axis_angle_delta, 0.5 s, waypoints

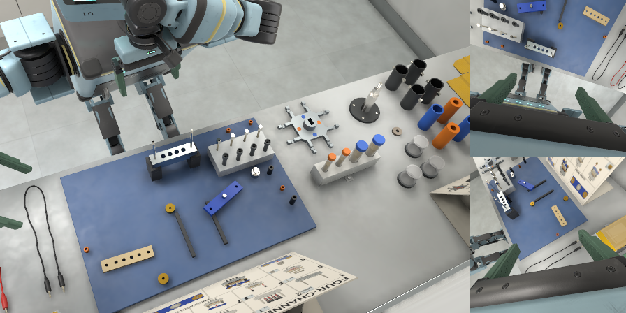R 459 -387 286, 26 58 -77, 91 -41 -1, 110. L 360 -63 366, 0 0 -100, 0 -100 0, 110. Base. Camera 943 -278 1066, -41 34 -85, 50 86 11

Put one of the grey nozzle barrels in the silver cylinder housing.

right position: 4.7 6.0 -4.0; rotation: -0.86 0.23 0.47 34.1
left position: 0.0 0.0 0.0; rotation: -0.87 0.46 -0.18 0.1
base: 0.0 0.0 0.0
